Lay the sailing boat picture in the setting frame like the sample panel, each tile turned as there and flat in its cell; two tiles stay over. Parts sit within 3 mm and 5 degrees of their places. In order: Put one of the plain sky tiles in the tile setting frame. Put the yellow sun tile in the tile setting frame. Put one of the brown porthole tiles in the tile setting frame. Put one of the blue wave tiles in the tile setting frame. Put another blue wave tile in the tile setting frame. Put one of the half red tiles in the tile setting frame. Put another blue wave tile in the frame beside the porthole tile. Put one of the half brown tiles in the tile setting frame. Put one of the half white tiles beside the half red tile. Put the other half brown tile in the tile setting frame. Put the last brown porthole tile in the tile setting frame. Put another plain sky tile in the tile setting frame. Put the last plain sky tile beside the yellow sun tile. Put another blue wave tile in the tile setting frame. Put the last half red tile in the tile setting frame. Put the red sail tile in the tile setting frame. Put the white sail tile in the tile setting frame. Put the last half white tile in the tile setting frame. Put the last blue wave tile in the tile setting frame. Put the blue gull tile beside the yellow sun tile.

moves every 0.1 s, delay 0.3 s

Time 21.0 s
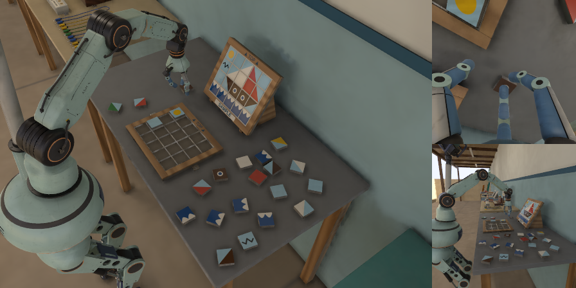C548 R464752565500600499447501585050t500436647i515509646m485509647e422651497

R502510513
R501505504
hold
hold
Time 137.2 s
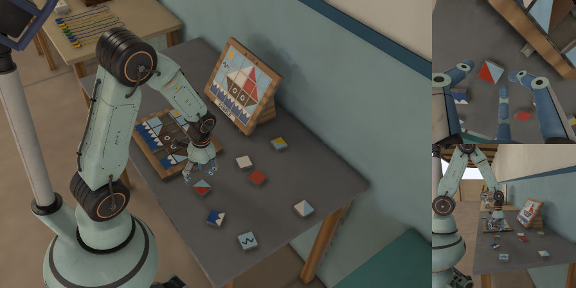C548 R492754445500600500574500568050t500436646i515509647m485509647e454618417

R500501500
hold
hold
R501504501
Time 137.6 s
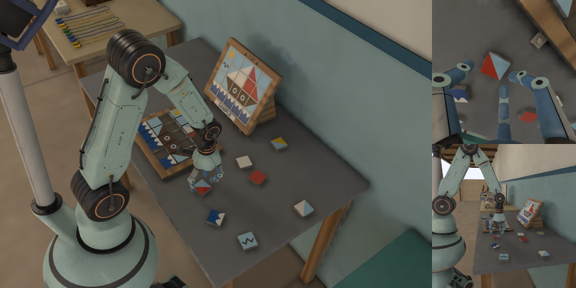C548 R495757442500600500573500568050t500436646i515509647m485509647e458620418

R502509502
R502512502
R501514501
R500512500
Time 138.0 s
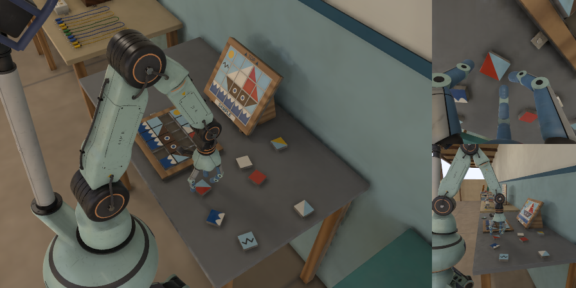C548 R495758443500600499573500568050t500436646i515509647m485509647e458620419

R500508500
hold
R500501500
hold
